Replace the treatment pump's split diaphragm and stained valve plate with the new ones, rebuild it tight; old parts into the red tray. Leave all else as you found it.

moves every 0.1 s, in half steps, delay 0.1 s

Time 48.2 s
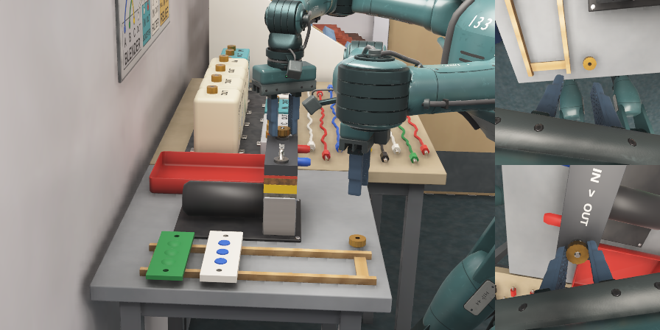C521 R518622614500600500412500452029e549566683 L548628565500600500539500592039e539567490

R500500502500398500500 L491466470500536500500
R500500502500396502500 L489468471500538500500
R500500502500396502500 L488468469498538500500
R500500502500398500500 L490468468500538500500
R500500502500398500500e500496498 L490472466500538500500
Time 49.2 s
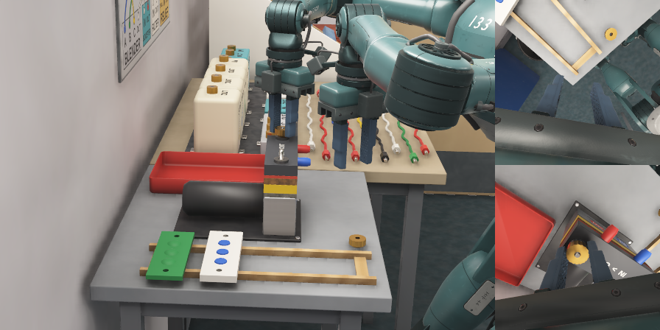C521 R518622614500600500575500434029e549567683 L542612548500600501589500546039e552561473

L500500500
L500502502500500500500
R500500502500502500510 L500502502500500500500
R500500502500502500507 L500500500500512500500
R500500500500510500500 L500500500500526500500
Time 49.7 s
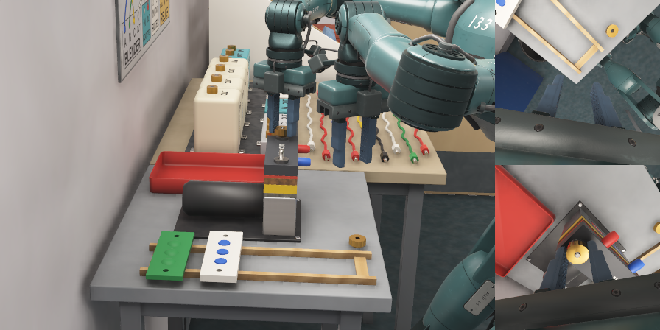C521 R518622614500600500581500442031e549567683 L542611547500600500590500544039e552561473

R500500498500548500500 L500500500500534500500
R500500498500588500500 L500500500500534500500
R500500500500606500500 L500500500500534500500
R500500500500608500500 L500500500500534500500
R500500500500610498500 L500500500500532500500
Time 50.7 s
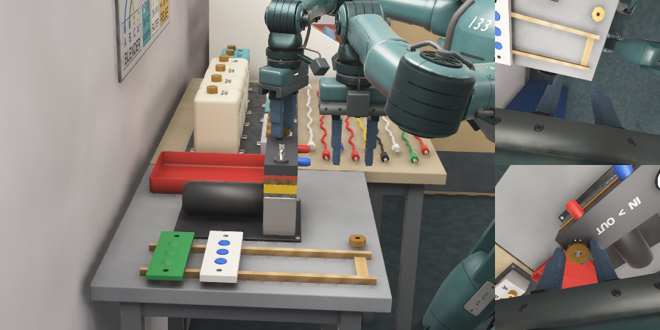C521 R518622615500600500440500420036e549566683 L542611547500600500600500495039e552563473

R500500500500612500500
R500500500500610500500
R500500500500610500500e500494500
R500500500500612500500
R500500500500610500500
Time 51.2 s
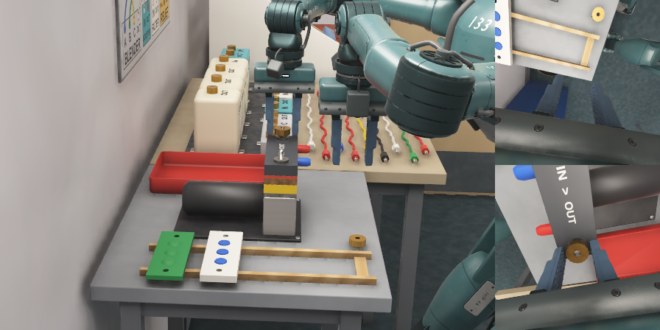C521 R518622615500600500401500512036e549565683 L542611547500600500600500495039e552563473

R500500500500610500500e502492502
R500500500500610500500
R500500500500610500500
R500500500500612500500
R500500500500612500500
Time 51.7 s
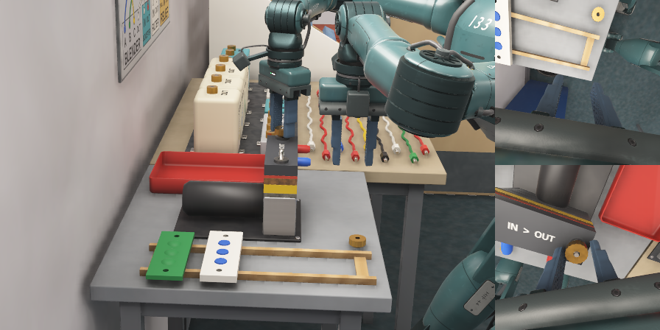C521 R518622615500600500460500592036e549564683 L542611547500600500600500495039e552563473

R500500500500610500500e500492498
R500500500500610500500
R500500500500610500500
R500500500500610500500e500488496
R500500500500610500500
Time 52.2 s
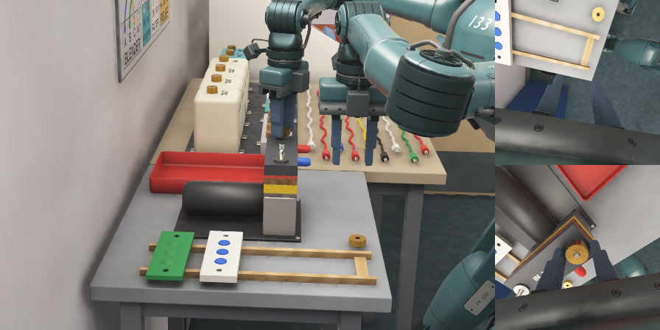C521 R518622615500600500559500581036e549562683 L542611547500600500600500495039e552563473

R500500500500604500500
R500500500500564500500
R500500500500522500500
hold
R500500500500500498464
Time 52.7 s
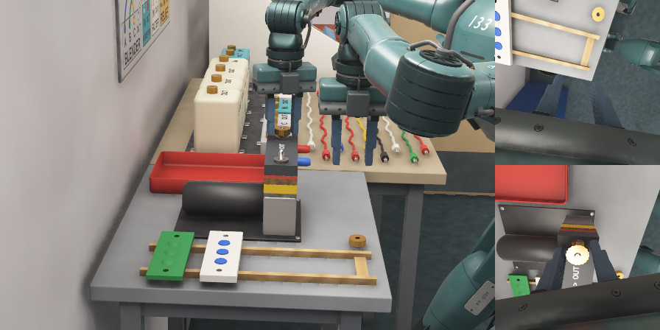C521 R518622615500600500597500523036e550561683 L542611547500600500600500495039e552563473

hold
hold
hold
R500500500500492500500
R500500500500454500500
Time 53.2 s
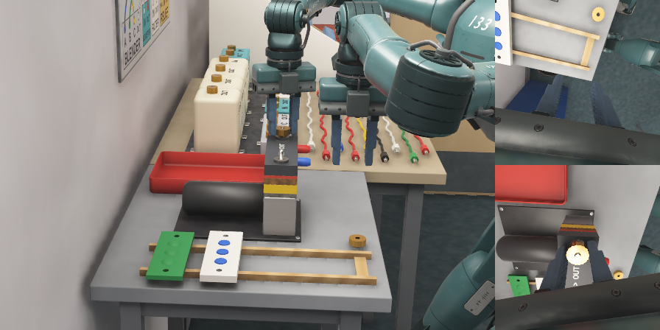C521 R518622615500600500597500523029e549561683 L542611547500600500600500495039e552563473

R500500500500412500500
R500500500498392500500
R502500500498390500500e500502500
R502500500500390502500
R502500500500390502500
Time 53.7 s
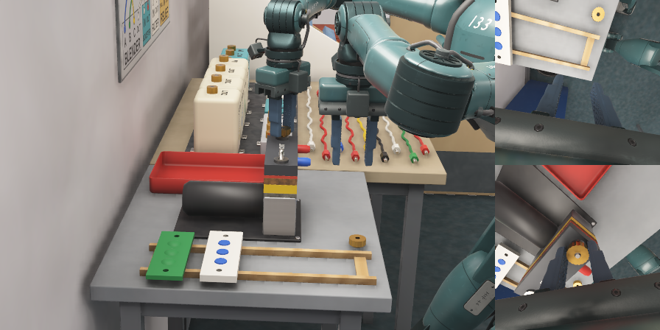C521 R518622615501600500555500583029e549562683 L542611547500600500600500495039e552563473

R502500500498388500500
R502500502500388500500
R502500502500390500500
R502500502500390500500
R502500502500388500500e502500504
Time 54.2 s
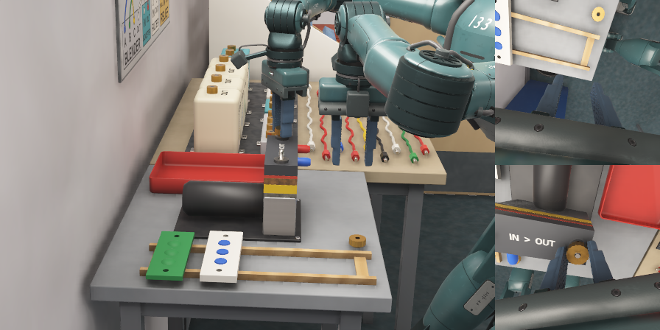C521 R518622614500600500456500590029e549564683 L542611547500600500600500495039e552563473

R502500504500388500500
R502500504500390500500
R502500504500390500500
R500500504500390500500
R500500504500390500500
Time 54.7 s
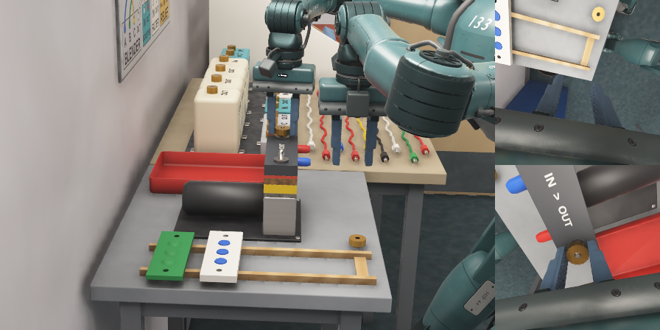C521 R518622614500600500400500506029e549565683 L542611547500600500600500495039e552563473

R500500504500388500500e502500504
R500500504500388502500
R498500504500390502500
R498500504500390502500
R498500504500390502500
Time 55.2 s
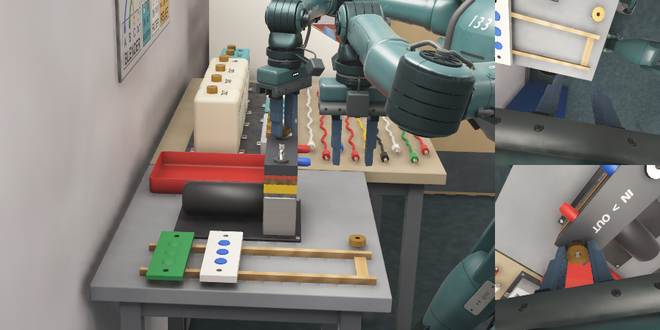C521 R519622614500600500444500417029e549567683 L542611547500600500600500495039e552563473

R498500502500390502500e502498504
R498500502500388502500
R498500502500388500500
R498500502500390500500
R498500500500398500500
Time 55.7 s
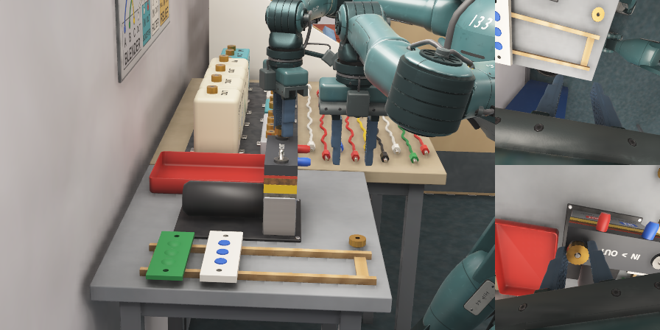C521 R519622614500600500544500410029e549567683 L542611547500600500600500495039e552563473

R498500500500436500500
R498500500500476500500
hold
hold
R498500500500502500510
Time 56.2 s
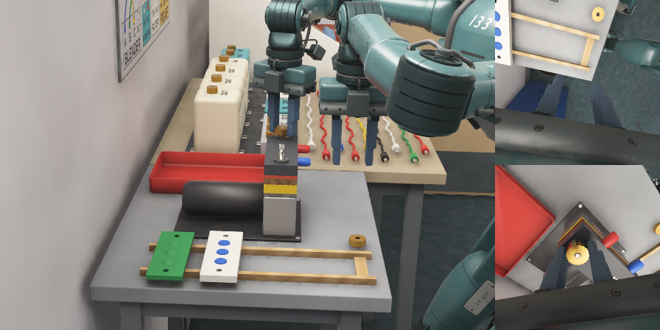C521 R519622615500600500582500442029e549568683 L542611547500600500600500495039e552563473

R498500500500510500507
R498500500500548500500
R500500500500588500500e502490502
R502500500500606500500
R502498500500610500500
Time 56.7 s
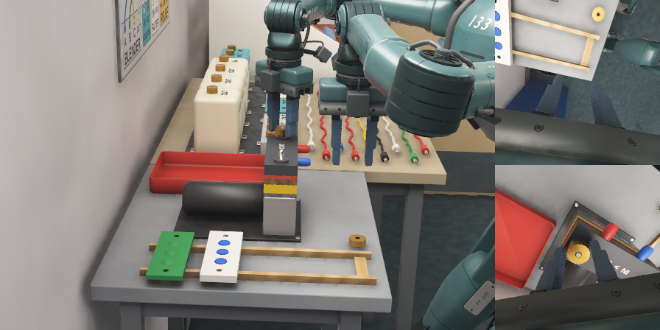C521 R518622615500600500557500418036e549567683 L542611547500600500600500495039e552563473

R500498500500610500500
R500500500500610500500
R500500500500610500500
R500500500500610500500
R500500500500612500500e500488498
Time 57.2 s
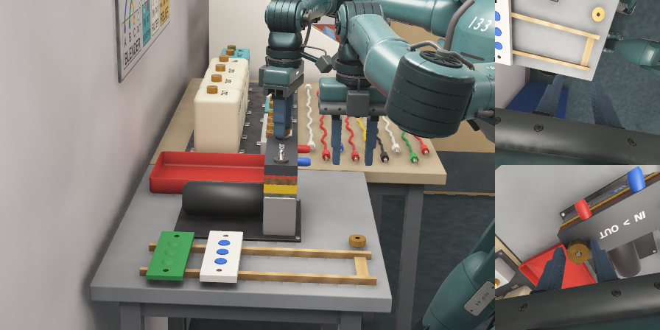C521 R518622615500600500459500409036e549567683 L542611547500600500600500495039e552563473

R500500500500612500500
R500500500500610500500
R500502500500610500500
R500500500500610500500
R500500498500610500500
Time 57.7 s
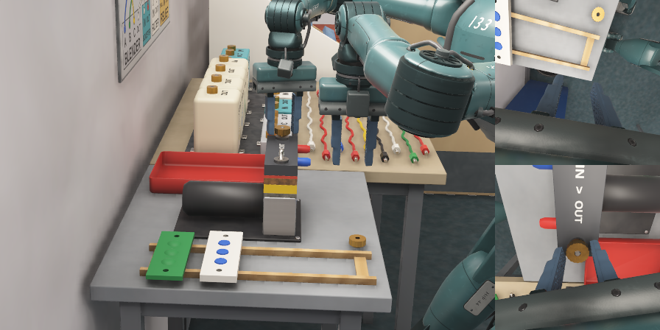C521 R518622615500600500400500490036e549565683 L542611547500600500600500495039e552563473

R500500498500610500500
R500500500500610500500e502490502
R500500500500612500500
R500500500500612500500
R500500500500610500500
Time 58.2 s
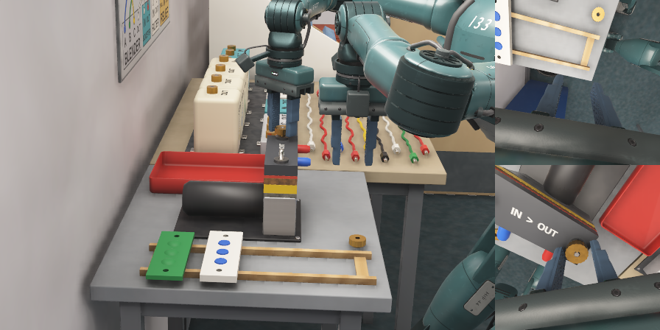C521 R518622615500600500442500581036e549564683 L542611547500600500600500495039e552563473

R500500500500610500500
R500500500500610500500e502490502
R500500500500610500500
R500500500500610500500
R500500500500610498500
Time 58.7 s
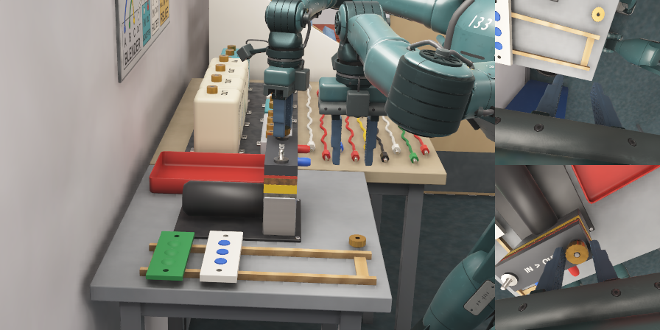C521 R518622615500600500541500591036e549562683 L542611547500600500600500495039e552563473

R500500500500612498500
R500500500500604500500e502488500
R500500500500564500500
R500498500500522500500
hold
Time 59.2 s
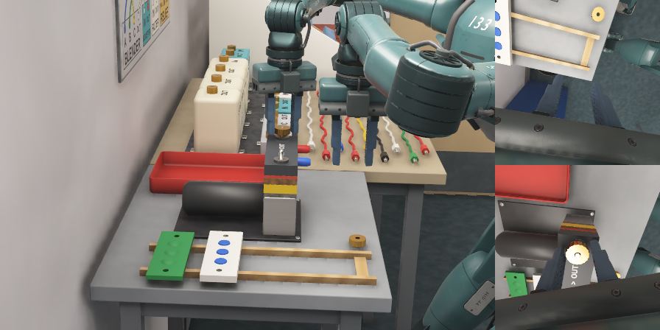C521 R518622614500600500597500525036e550560683 L542611547500600500600500495039e552563473

R500500500500500500464
hold
hold
hold
R500500500500492500500
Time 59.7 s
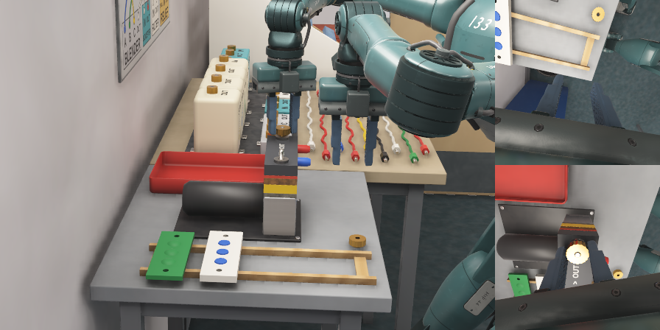C521 R518622615500600500597500523029e550560683 L542611547500600500600500495039e552563473

R500500500500454500500
R500500500500412500500
R500500500500392500500
R500500500500390500500
R500500500500390500500
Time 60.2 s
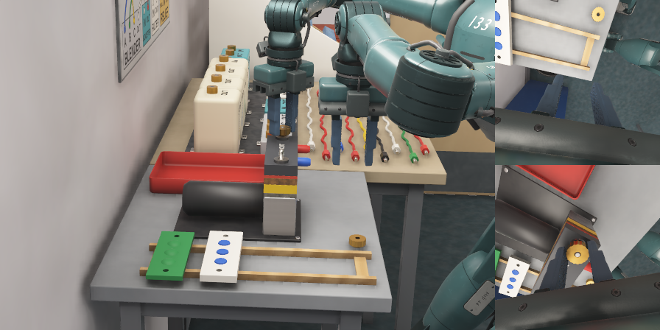C521 R518622614500600500571500571029e549562683 L542611547500600500600500495039e552563473

R500500500500390502500e500500500
R502500502500388502500
R502500502500388500500
R502500502500390500500
R502500502500390500500
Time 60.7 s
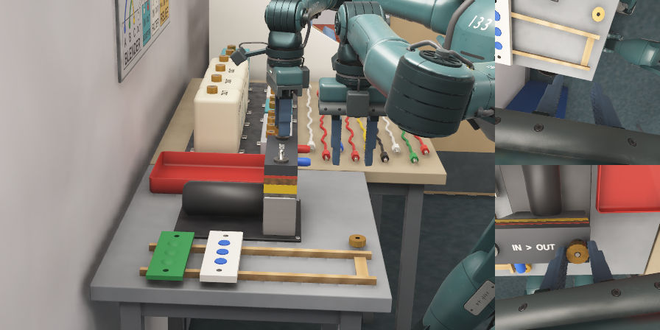C521 R518621614500600500474500597029e549563683 L542611547500600500600500495039e552563473

R500500502500390500500
R500500502500390500500e500500500
R500500502500388500500
R500500502500388500500
R500500504500390500500
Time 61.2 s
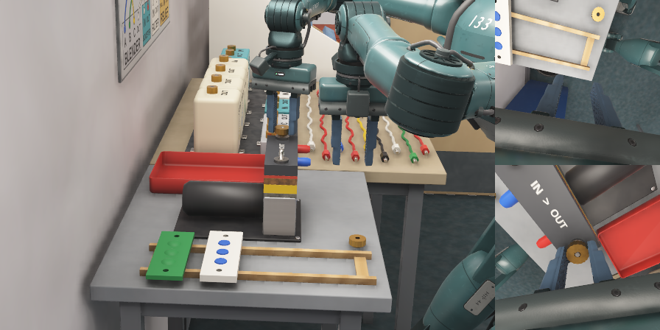C521 R518621614500600500404500526029e549565683 L542611547500600500600500495039e552563473

R500500504500390500500
R500500502500390500500
R500500502500390500500e502498504
R500500502500390502500
R498500502500388502500
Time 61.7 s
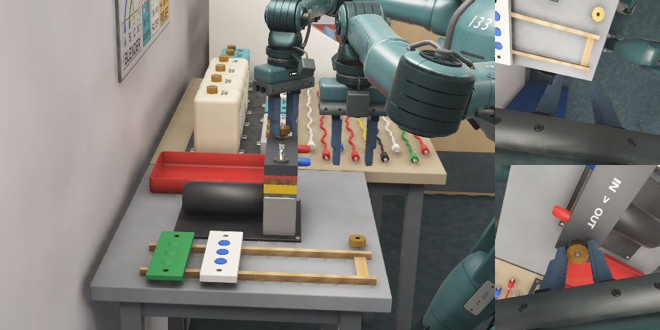C521 R518621614500600500428500430029e549566683 L542611547500600500600500495039e552563473

R498500502500388500500
R498500502500390500500
R498500502498390500500
R498500502498390500500e502500504
R498500502500390500500
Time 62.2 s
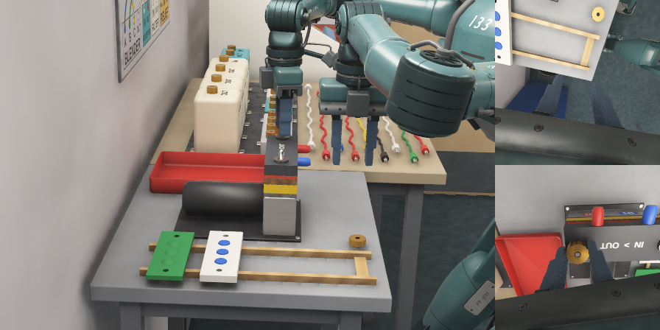C521 R518621614500600500525500403029e549568683 L542611547500600500600500495039e552563473

R498500502500396500500
R500500500498436500500
R500500500500478500500
R500500500500496500500
hold
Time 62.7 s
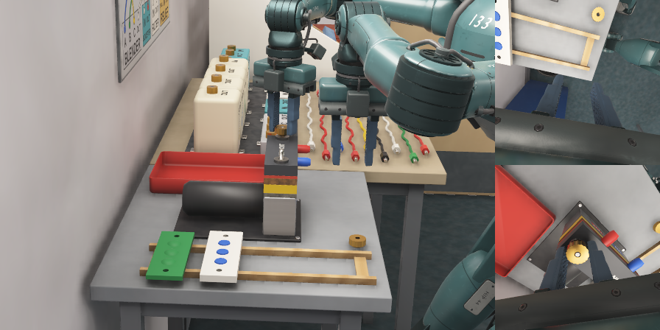C521 R518621614500600500581500442029e549568683 L542611547500600500600500495039e552563473

R500500500500500500510
R500500500500502500507
R500500500500510500500
R500500500500546500500
R500500500500586500500
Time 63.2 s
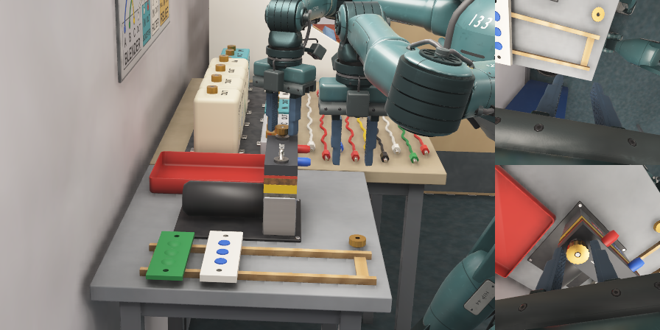C521 R518621615500600500580500440036e549568683 L542611547500600500600500495039e552563473

R500500500500606500500e502490502
R500500500500610500500
R500500500500610500500
R500500500500610500500
R500500500500610500500
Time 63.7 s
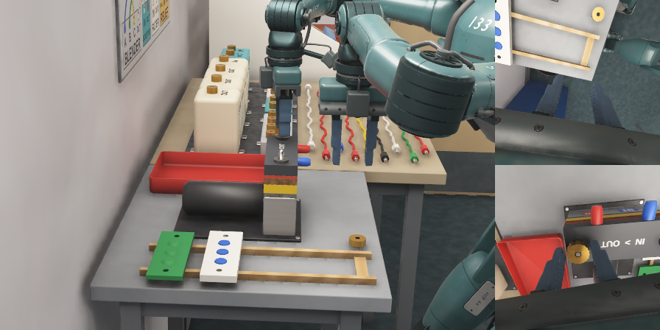C521 R518621615500600500499500400036e549567683 L542611547500600500600500495039e552563473

R500500500500610500500
R500500500500610500500
R500500500500610500500e500490498
R500500500500612500500
R500500500500612500500
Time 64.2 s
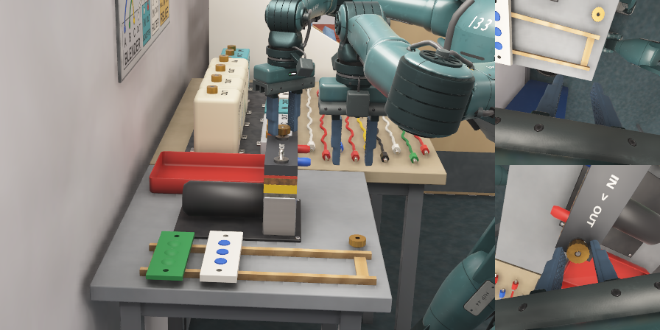C521 R518621615500600500413500450036e549566683 L542611547500600500600500495039e552563473

R500500500500610500500
R500500500500610500500
R500500500500610500500
R500500500500610500500e502490502
R500500500500610500500
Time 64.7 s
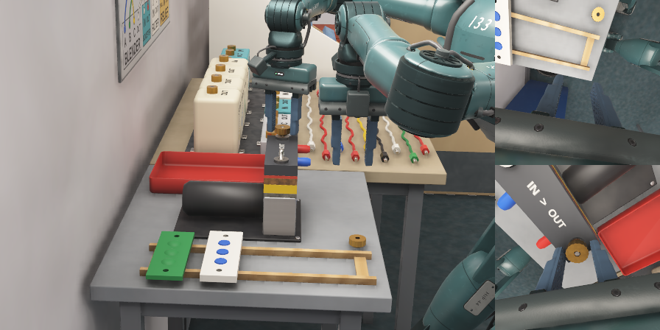C521 R518621615500600500414500550036e549565683 L542611547500600500600500495039e552563473

R500500500500612500500
R500500500500612500500
R500500500500610500500
R500500500500610500500e500492498
R500500500500610500500
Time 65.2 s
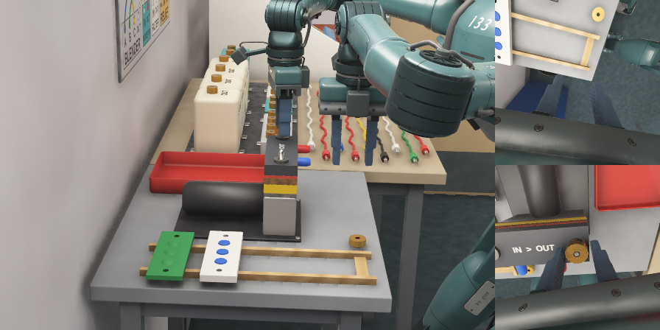C521 R518621615500600500500500600036e549563683 L542611547500600500600500495039e552563473

R500500500500610500500
R500500500500610500500e500488496
R500500500500612500500
R500500500500604498500
R500500500500564498500
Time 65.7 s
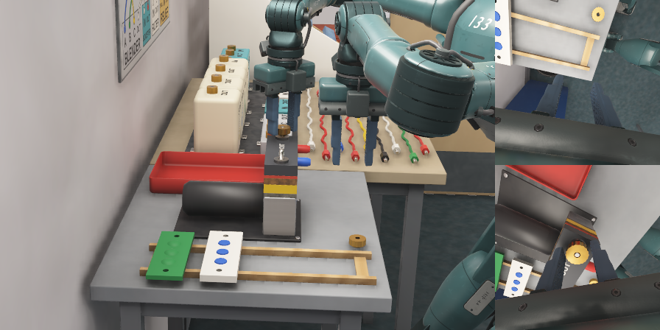C521 R518621615500600500587500550036e550561683 L542611547500600500600500495039e552563473

R500500500500522500500
hold
R500500500500500500464
hold
hold
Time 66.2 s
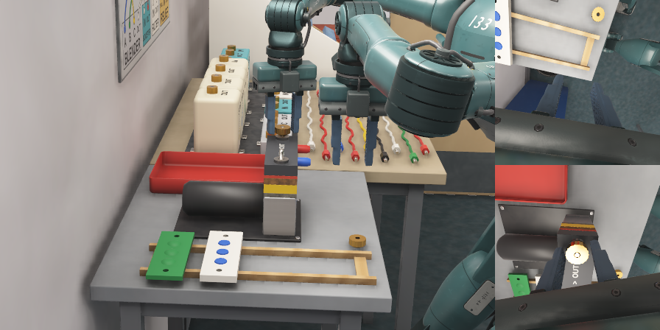C521 R518621615500600500597500523035e550560683 L542611547500600500600500495039e552563473

R500500500
R500500500500492500500
R500500500500456500500
R500500500500418500500
R500500500500402500500
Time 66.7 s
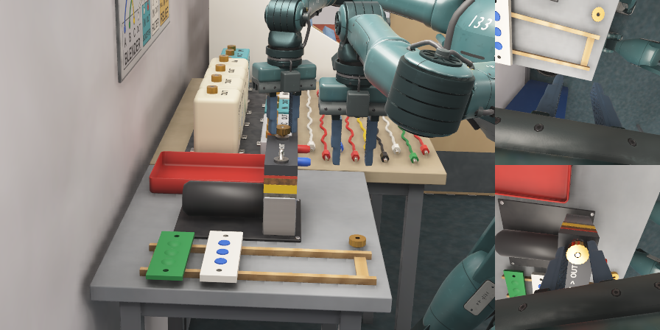C521 R518621615500600500593500537029e550561683 L542611547500600500600500495039e552563473

R500500500500398500500
R502500500500396500500e500502500
R502500500500396500500
R502500500500398500500
R502500502500398500500
